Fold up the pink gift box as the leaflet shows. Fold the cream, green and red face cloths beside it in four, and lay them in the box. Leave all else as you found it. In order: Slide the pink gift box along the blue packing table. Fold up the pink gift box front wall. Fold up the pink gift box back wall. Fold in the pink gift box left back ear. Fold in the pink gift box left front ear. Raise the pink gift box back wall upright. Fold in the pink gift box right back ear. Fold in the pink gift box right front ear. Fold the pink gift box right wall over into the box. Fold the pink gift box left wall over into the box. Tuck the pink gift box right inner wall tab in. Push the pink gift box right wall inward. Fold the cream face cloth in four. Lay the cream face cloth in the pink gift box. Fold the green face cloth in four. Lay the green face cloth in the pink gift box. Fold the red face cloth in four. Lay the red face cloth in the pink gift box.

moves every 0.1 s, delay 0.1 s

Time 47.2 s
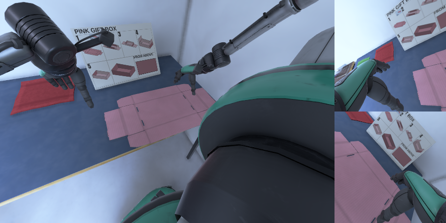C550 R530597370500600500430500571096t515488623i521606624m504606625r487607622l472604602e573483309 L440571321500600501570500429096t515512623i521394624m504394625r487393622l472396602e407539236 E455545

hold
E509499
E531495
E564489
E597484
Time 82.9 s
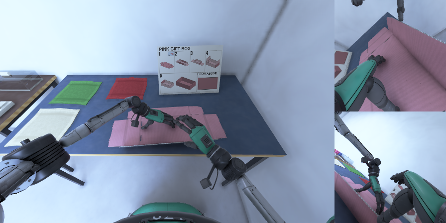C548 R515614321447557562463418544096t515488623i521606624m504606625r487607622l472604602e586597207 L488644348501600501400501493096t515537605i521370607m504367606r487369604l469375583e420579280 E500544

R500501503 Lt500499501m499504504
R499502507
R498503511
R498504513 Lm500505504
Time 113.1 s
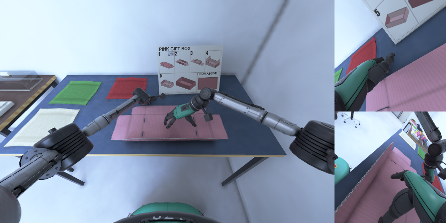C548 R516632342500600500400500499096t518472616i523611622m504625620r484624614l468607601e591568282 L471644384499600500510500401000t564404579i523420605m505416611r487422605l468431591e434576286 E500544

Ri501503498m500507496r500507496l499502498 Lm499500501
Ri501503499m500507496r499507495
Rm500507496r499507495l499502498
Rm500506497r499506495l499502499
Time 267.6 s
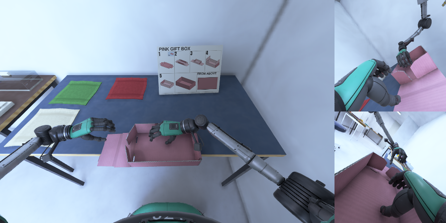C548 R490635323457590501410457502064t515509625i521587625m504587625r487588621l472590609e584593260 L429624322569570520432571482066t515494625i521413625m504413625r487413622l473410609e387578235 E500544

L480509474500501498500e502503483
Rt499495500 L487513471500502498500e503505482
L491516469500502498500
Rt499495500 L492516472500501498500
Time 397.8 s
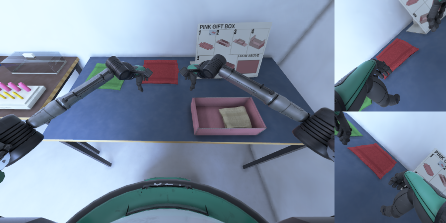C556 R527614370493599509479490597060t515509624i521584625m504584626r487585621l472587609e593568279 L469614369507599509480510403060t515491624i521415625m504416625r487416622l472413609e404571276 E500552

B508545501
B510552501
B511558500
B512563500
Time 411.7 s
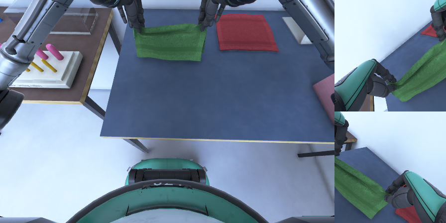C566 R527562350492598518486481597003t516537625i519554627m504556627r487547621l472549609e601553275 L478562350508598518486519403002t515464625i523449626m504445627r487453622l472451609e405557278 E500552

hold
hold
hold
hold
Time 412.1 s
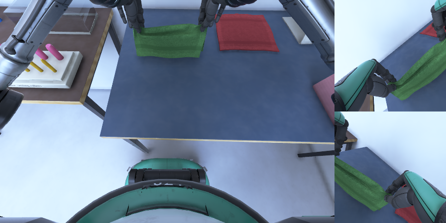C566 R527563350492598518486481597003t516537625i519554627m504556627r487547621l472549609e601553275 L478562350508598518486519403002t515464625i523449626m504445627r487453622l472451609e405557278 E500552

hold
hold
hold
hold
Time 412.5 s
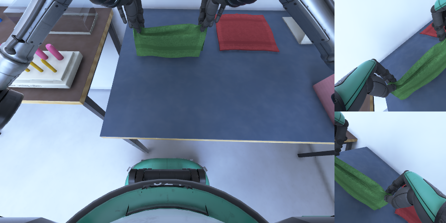C566 R527563350492598518486481597003t516537625i519554627m504556627r487547621l472549609e601553275 L478562350508598518486519403002t515464625i523449626m504445627r487453622l472451609e405557278 E500552

hold
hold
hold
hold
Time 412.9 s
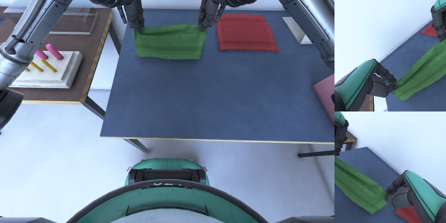C566 R527563350492598518486481597003t516537625i519554627m504556627r487547621l472549609e601553275 L478562350508598518486519403002t515464625i523449626m504445627r487453622l472451609e405557278 E500552

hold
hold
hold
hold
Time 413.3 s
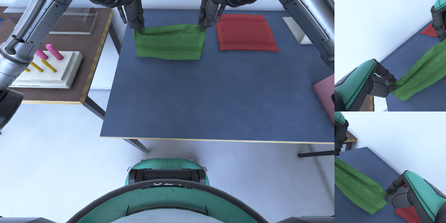C566 R527563350492598518486481597003t516537625i519554627m504556627r487547621l472549609e601553275 L478562350508598518486519403002t515464625i523449626m504445627r487453622l472451609e405557278 E500552

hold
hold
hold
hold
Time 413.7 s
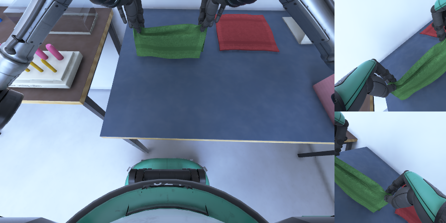C566 R527563350492598518486481597003t516537625i519554627m504556627r487547621l472549609e601553275 L478562350508598518486519403002t515464625i523449626m504445627r487453622l472451609e405557278 E500552

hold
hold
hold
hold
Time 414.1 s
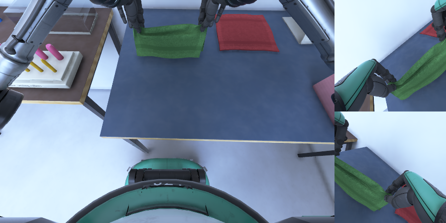C566 R527563350492598518486481597003t516537625i519554627m504556627r487547621l472549609e601553275 L478562350508598518486519403002t515464625i523449626m504445627r487453622l472451609e405557278 E500552

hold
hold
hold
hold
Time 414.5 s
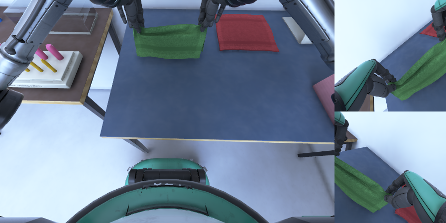C566 R527563350492598518486481597003t516537625i519554627m504556627r487547621l472549609e601553275 L478562350508598518486519403002t515464625i523449626m504445627r487453622l472451609e405557278 E500552

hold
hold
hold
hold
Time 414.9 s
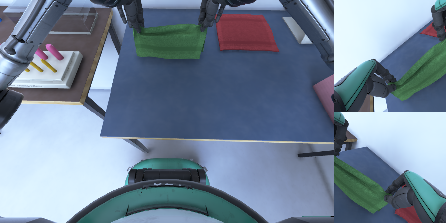C566 R527563350492598518486481597003t516537625i519554627m504556627r487547621l472549609e601553275 L478562350508598518486519403002t515464625i523449626m504445627r487453622l472451609e405557278 E500552

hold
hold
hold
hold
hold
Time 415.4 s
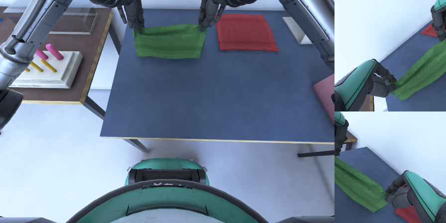C566 R527563350492598518486481597003t516537625i519554627m504556627r487547621l472549609e601553275 L478562350508598518486519403002t515464625i523449626m504445627r487453622l472451609e405557278 E500552

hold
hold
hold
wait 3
R501504497 L500504497
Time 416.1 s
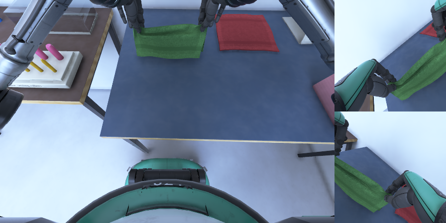C566 R527563350492598518486481597003t516537625i519554627m504556627r487547621l472549609e601553275 L478562350508598518486519403002t515464625i523449626m504445627r487453622l472451609e405557278 E500552

R501508493 L500509493501500500500
R501511491501500500500 L500512491
R502511491 L500511491
R502510491501500500500 L500510490501500500500
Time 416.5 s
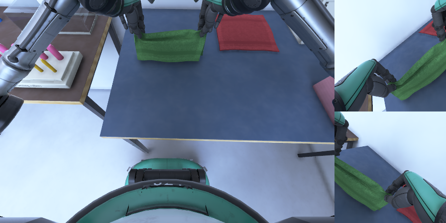C566 R528567347492598519486480597003t516537625i519554627m504556627r487547621l472549609e603555272 L478566347508598519486520403002t515464625i523449626m504445627r487453622l472451609e403559275 E500552

R501510490501500500500 L499511489502500500500
R501510488502500500500 L498511488502500500500
R501510488502500500500 L498510488
R502510488502500500500 L499510488501500500500
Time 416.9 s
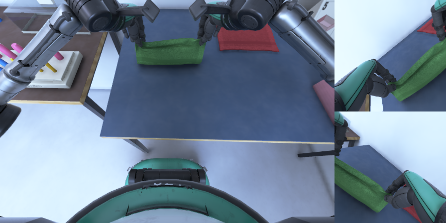C566 R528571343492597521486478596003t516537625i519554627m504556627r487547621l472549609e606557268 L478571343508597521486522403002t515464625i523449626m504445627r487453622l472451609e400562271 E500552

R502511488 L499510488502500500500
R501511487501500500500 L499510487
R501510487 L498510487501500500500
R502509488501501500500e508499491 L499510488501500500500
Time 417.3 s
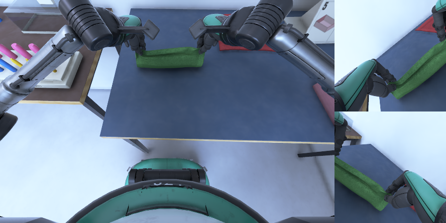C566 R528575337491597523486476596003t516537625i519554627m504556627r487547621l472549609e608558263 L478575337509597523487524404002t515464625i523449626m504445627r487453622l472451609e398564267 E500552

R502509489502501500500 L499510488501500500500
R501510489 L499510489501500500500
R501510488501500500500m500490495 L499510489502500500500
R501509489501500500500 L499509488
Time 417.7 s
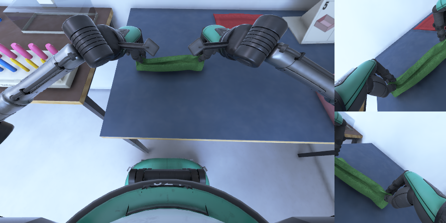C567 R528579333491596525487474596003t516537625i519554627m504556627r487547621l472549609e610558261 L478578333509596525487526404002t515464625i523449626m504445627r487453622l472451609e396565264 E500552

R501509489501500500500 L499509488e493499492
R501510489501500500500 L499509489501500500500
R501510489501500500500 L499510489
R501509490 L499510490501500500500
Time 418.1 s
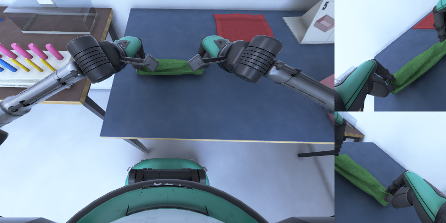C567 R528583329490596527487472595003t516537625i519554627m503556627r487547621l472549609e612559257 L478582329510596527487528405002t515464625i523449626m504445627r487453622l472451609e394565260 E500552

R502508490 L499509490
R501508490501500500500 L499509490501500501500
R501508491 L499508490
R501509490 L499509489
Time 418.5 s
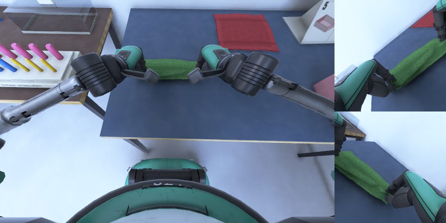C567 R528586324490596528486471595003t516537625i519554627m503556627r487547621l472549609e614559253 L478586324509596528487529405002t515464625i523449626m504445627r487453622l472451609e392566257 E500552

R501509489 L499509489
R501506492 L499506492
hold
hold
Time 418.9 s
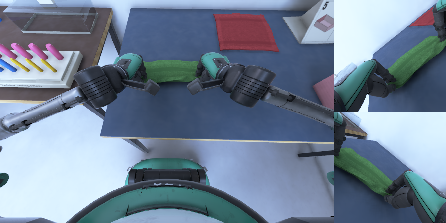C566 R528589321490595528486471595003t516537625i519554627m503555627r487547621l472549609e615560251 L478589321509596528487529405002t515464625i523449626m504445627r487453622l472451609e391567254 E500552

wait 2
R501499500t501520493i501488496m502495497r500503501l499503501 L499500500t502479492i497511496m500507496r500497500l499497501
R501498500t499499499i502508501m501511500r499516503l496515503 L499499500t501497498i499494501m500492499r499486502l497486502
R501498500t499476500i501527500m501524500r499533502l498532502 L499498500t500519500i499475501m500479499r499470501l498472502
R501498500t498467500i500532499m500525499r500537499l502530499 L499497500t500527499i499470499m500477499r500471500l500471500
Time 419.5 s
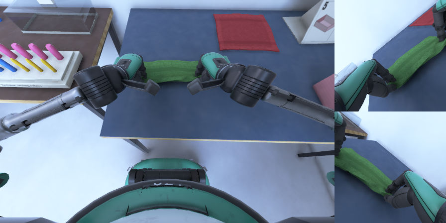C566 R528589321490596528487471595005t517537625i521556627m504559627r487553623l471554611e615560251 L478589321509596528487529405003t515464625i523447626m504443627r487448623l471446611e391567254 E500552

R500497499t499470499i499525498r501524498l503524497 Lt500527500i498475498m500484499r501482499
R500497499t500485499i500512498m500513499r501512498l502513497 L500497499t500513499m500489499r502491498l502492498
R500497499t500495499m500507499r501504499l501506499 L500497499t500504500r501494499l502494498
R500496499l501503499 L500496499i500499500
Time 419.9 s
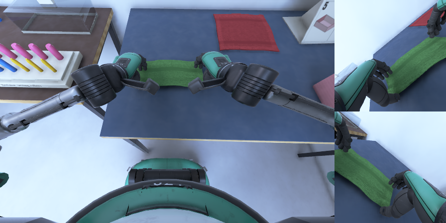C567 R528588321490596528487471595067t515505624i521588626m504585626r487588622l472589609e615559251 L477588321509596528487529405057t515491624i521417625m504420625r487419623l471418611e391567254 E500552

R500495498 L501495498
R500494499 L501494498
R500491500 L500490499
R500487501 L499486501
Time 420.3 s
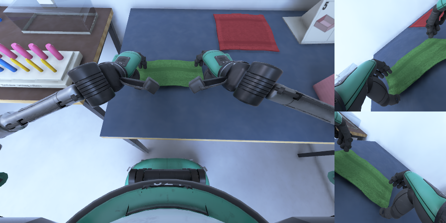C567 R528586320490596528487471595070t515504624i521589625m504589625r488590622l473591609e615559251 L478586320509596528487529405060t515491625i521416625m504416625r488415622l473413609e391566255 E500552

R500486502498498499500 L496481504496502500500
R500487503495496499500 L492478507493504501500
R500486505494494499500 L487480511494505501500
R499487505494493499500 L484485513496506501500e487480499
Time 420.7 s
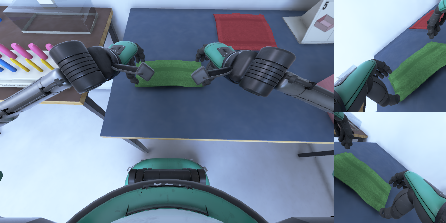C566 R528580321490597523483475595070t515504624i521589625m504589625r488590622l473591609e615556254 L475577322509597522483523404060t515491625i521416625m504416625r488415622l473413609e390562258 E500552

R497489506496491498500 L482487514497507501500
R495493507497490498500 L481488514498506500500
R494495507497488498500 L482489514498506500500
R494495507497488498500e498494509 L483489513498506500500
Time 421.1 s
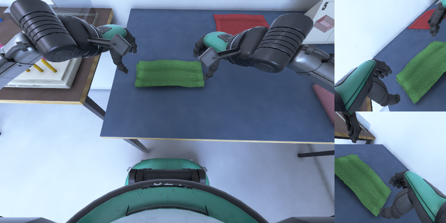C566 R527576324491598516469482593070t515504624i521589625m504589625r488590622l473591609e614554258 L468572328510598517474519405060t515491625i521416625m504416625r488415622l473413609e385554256 E500552

R494495508497488498500 L489492508
R494496508498488498500
R494496507498488498500 L500500500500500500500
R494496507498489498500
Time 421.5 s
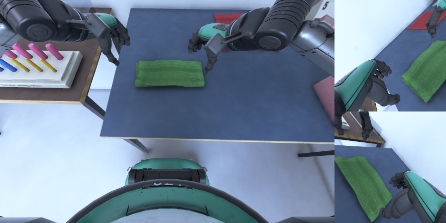C567 R524574327492599510452487587070t515504624i521589625m504589625r488590622l473591609e613552262 L464570330511598515470517406060t515491625i521416625m504416625r488415622l473413609e383552255 E500552

R496497504498493499500
hold
hold
hold
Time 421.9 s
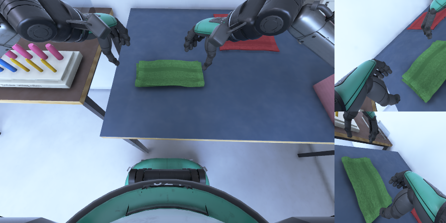C567 R523574328492599507444490582070t515504624i521589625m504589625r488590622l473591609e611552264 L464570330511598515470517406060t515491625i521416625m504416625r488415622l473413609e383552255 E500552

hold
R496501500500494499500
R492503500500488498500
R490504500500485498500
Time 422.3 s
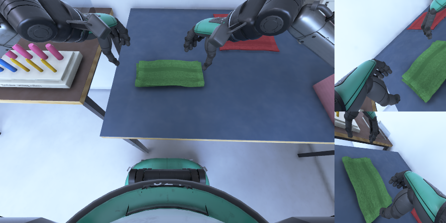C567 R522574328493599507442490581070t515504624i521589625m504589625r488590622l473591609e611552264 L464570330511598515470517406060t515491625i521416625m504416625r488415622l473413609e383552255 E500552

R490503501499485499500
R490503501499486499500
R490503500500486499500
R490503500500485499500
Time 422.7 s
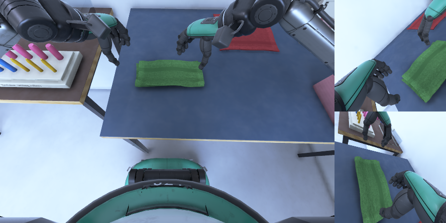C567 R517576328494600505424492564070t515504624i521589625m504589625r488590622l473591609e608554268 L464570330511598515470517406060t515491625i521416625m504416625r488415622l473413609e383552255 E500552

R490503500500485499500
R490503500499486499500
R490503500499486499500
R490503500500486499500
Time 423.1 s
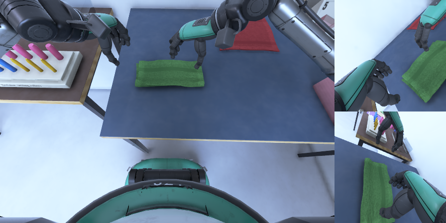C567 R513577328495600503412494546070t515504624i521589625m504589625r488590622l473591609e603555272 L464570330511598515470517406060t515491625i521416625m504416625r488415622l473413609e383552255 E500552

R490504500500486499500
R490504500500485498500
R491503500500485498500
R490503500499486499500
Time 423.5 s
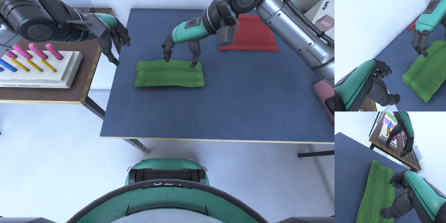C567 R509579328497600502403496526070t515504624i521589625m504589625r488590622l473591609e598555276 L464570330510598515470517406060t515491625i521416625m504416625r488415622l473413609e383552255 E500552

R490503500499486499500
R490503500500486499500
R491504500500487499500
R493509500500492499500
